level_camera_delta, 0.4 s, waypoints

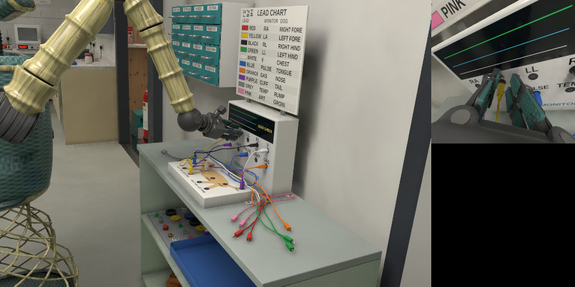R 88 386 1451, 71 33 63, 35 61 -71, 23. Base. Camera 1328, 1 29 96, 100 -4 0

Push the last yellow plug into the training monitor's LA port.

R495501500506509489500 B500500500
